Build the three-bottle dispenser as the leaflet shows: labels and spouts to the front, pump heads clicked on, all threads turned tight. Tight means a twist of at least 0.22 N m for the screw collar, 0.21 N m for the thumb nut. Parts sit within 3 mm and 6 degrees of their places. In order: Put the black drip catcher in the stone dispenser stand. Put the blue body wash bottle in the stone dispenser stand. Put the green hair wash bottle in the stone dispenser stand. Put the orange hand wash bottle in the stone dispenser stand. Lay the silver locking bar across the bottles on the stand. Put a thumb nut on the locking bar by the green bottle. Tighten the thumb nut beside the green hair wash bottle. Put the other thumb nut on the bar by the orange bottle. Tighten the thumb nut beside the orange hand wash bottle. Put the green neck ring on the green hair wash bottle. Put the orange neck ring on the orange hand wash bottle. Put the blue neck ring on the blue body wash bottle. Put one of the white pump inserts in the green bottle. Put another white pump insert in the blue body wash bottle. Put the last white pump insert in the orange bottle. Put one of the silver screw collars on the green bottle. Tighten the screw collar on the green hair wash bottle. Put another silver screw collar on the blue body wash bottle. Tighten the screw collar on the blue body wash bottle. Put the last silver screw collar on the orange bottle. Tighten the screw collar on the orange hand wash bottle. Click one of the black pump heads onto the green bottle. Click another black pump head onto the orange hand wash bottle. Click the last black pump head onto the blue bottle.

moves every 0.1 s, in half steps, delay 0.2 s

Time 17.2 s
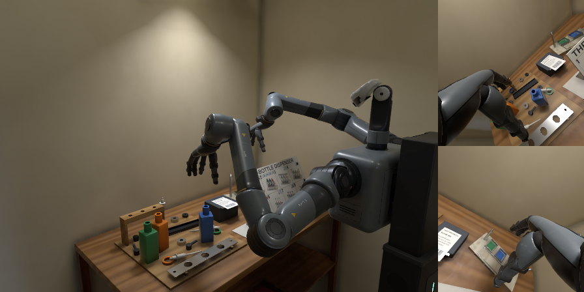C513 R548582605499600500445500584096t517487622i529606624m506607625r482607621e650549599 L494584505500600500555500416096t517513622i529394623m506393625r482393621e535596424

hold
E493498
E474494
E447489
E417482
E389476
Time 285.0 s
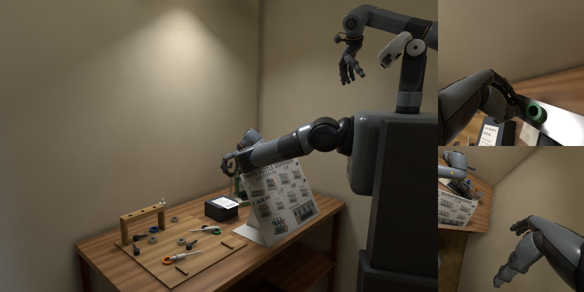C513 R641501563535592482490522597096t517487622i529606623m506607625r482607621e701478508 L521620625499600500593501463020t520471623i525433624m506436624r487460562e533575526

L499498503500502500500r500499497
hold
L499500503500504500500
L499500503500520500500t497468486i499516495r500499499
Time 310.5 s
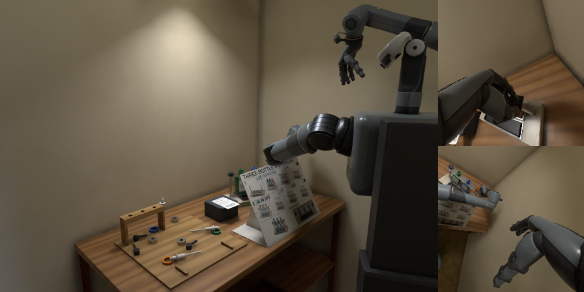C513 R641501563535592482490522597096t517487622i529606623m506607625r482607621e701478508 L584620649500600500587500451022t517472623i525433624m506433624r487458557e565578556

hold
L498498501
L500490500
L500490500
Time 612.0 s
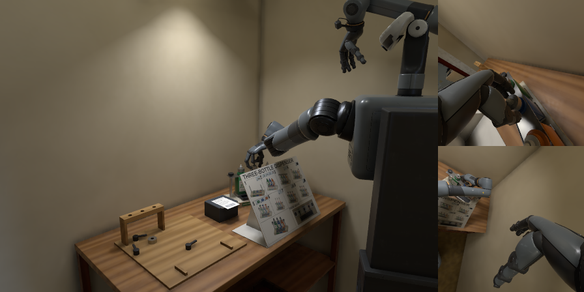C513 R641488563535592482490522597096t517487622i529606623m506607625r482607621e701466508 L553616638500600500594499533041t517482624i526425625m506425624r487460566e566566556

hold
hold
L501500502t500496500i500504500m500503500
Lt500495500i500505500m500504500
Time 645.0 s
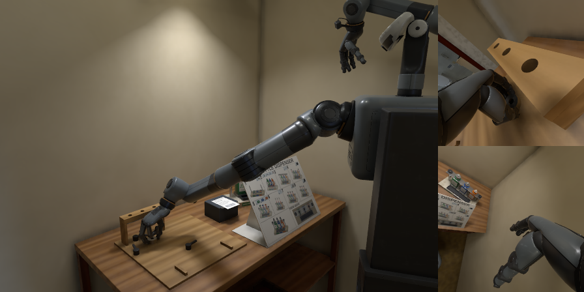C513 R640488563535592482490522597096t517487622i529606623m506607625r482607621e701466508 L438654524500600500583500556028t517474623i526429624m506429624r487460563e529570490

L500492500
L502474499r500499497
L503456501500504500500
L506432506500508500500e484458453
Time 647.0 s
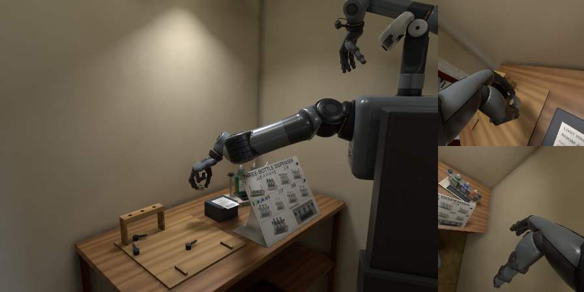C513 R640488563535592482490522597096t517487622i529606623m506607625r482607621e701466508 L488615569499600500598501519028t516474623i526429624m506429624r487458557e522553482

L576484570500514500500e498498556
L577482572502514499500e500494562
L577482572502514499500e503496564
L576482570500510500500e509500573
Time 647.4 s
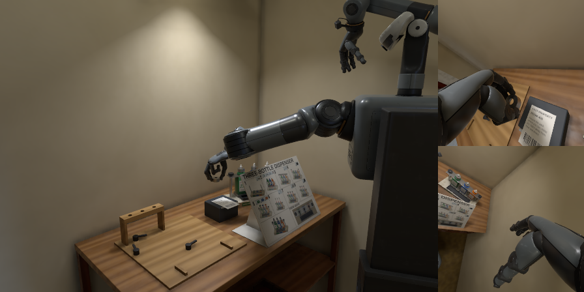C513 R640488563535592482490522597096t517487622i529606623m506607625r482607621e701466508 L505612584499600500600501508028t517474623i526429624m506430624r486457556e521554494

L578484569500506500500e516506576
L578484569e521510577
L577482572
L576484570
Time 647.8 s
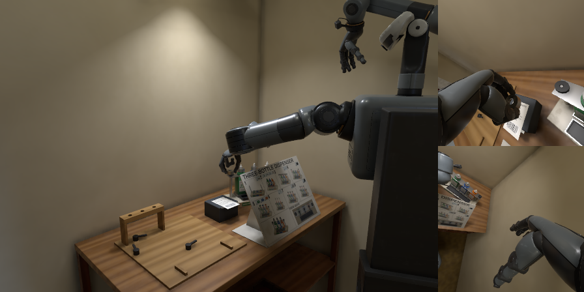C513 R640488563535592482490522597096t517487622i529606623m506607625r482607621e701466508 L522608599499600500600501501028t517474623i526429624m506430624r486457556e523554510

L578484569
L579482568
L578482569
L579484571
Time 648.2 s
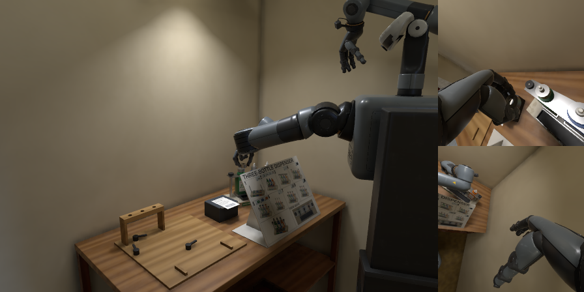C513 R640488563535592482490522597096t517487622i529606623m506607625r482607621e701466508 L539605614499600500600501502028t517474623i526429624m506430624r486457556e532558528

L579488568
L579488568e569496570
L578490569
L573496565
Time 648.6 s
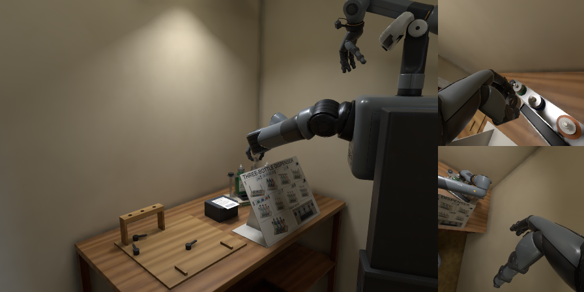C513 R640488563535592482490522597096t517487622i529606623m506607625r482607621e701466508 L556602630499600499600501502028t517474623i526429624m506430624r486457556e546561545

L566506558
L543522537
L517532515
L502524503
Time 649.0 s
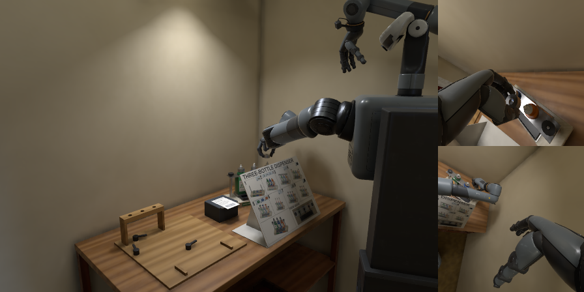C513 R641488563535592482490522597096t517487622i529606623m506607625r482607621e701466508 L571602644500600499600501502028t517474623i526429624m506430624r486457556e563559558

hold
hold
hold
hold
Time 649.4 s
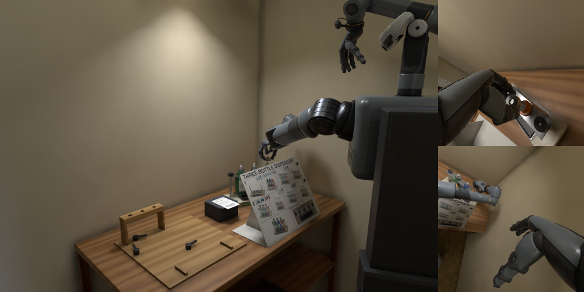C513 R640488563535592482490522597096t517487622i529606623m506607625r482607621e701466508 L572606644500600500600500502028t517474623i526429624m506430624r486457556e567560560

hold
L498504501
L498508501
L499508503
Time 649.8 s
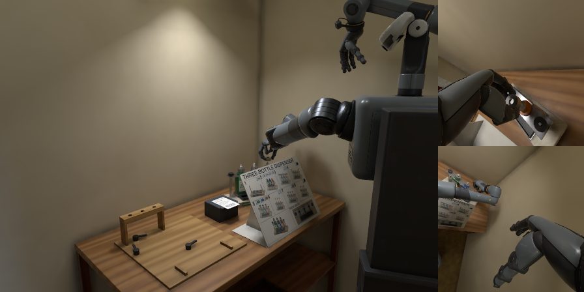C513 R641488563535592482490522597096t517487622i529606623m506607625r482607621e701466508 L572606645500600500600500502028t517474623i526429624m506430624r486457556e567561559

L499510503
L501526502
L502544499
L502536499
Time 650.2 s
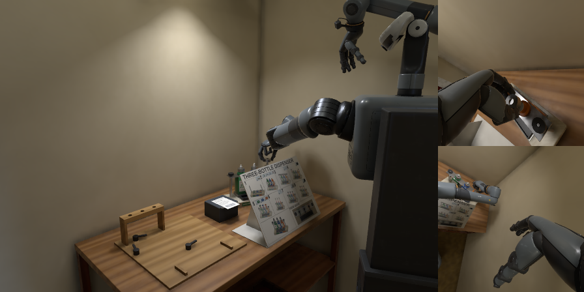C513 R640488563535592482490522597096t517487622i529606623m506607625r482607621e701466508 L571609645500600500600500502028t517474623i526429624m506430624r486457556e568561560

L500516500
L500512500
hold
L500512500
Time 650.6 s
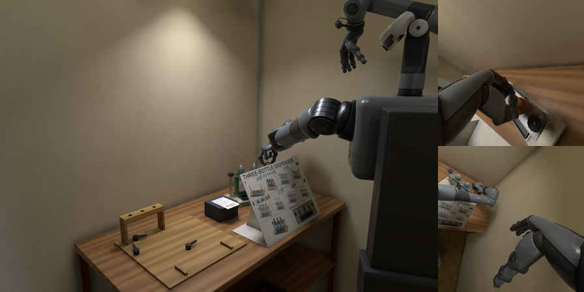C513 R641488562535592483490522597096t517487622i529606623m506607625r482607621e701466508 L572614645499600500600501502028t517474623i526429624m506430624r486457556e569563559

hold
hold
hold
L500502500
L500492500
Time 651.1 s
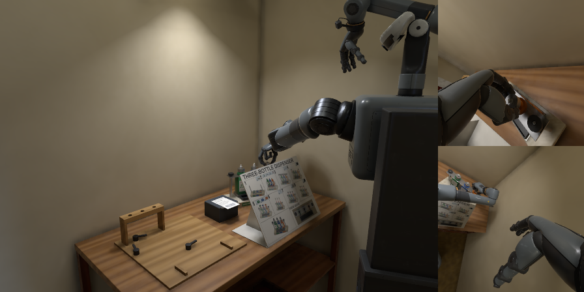C513 R641488562535592483490522597096t517487622i529606623m506607625r482607621e701466508 L572614645499600500600501502028t517474623i526429624m506430624r486457556e569563559

L498492501
hold
hold
hold
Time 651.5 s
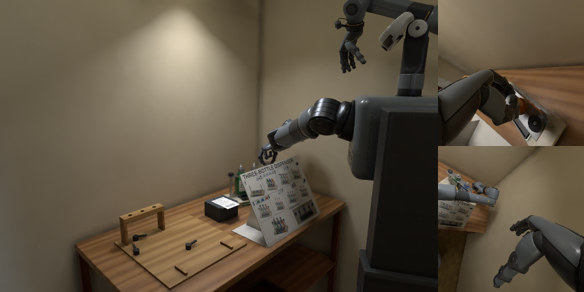C513 R640488563535592482490522597096t517487622i529606623m506607625r482607621e701466508 L572613645500600500600500502028t517474623i526429624m506430624r486457556e569563559

hold
L500500500
L499504498
L499512498t500490498m500506498
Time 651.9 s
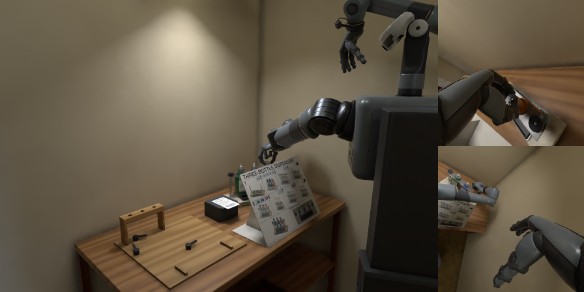C513 R640488563535592482490522597096t517487622i529606623m506607625r482607621e701466508 L572613645500600500600500502028t517474623i526429624m506430624r486457556e569563559

L499516498
hold
L502504499
hold
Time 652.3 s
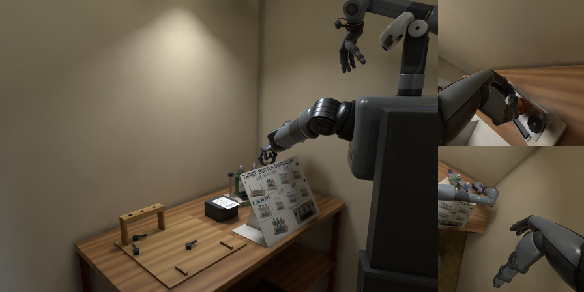C513 R640488563535592482490522597096t517487622i529606623m506607625r482607621e701466508 L571615645500600500600500502028t517474623i526429624m506429624r486457556e569563559

hold
L503502501500540500500t501488498i500507499m500507498e454498480
L503504501500578500500t502485496i499508498m500509497
L501504497500592500500
L500504500497594499500
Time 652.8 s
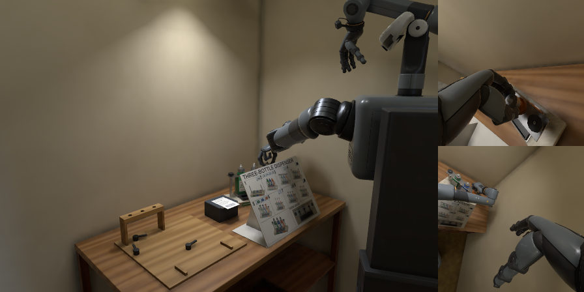C513 R641488563535592482490522597096t517487622i529606623m506607625r482607621e701466508 L571615645500600500600500490028t516473623i526429624m506429624r486457556e565563557

L501504502497592499500e422470453
L501504502500592500500
R502500503 L501504502500594500500
L501504502497594499500
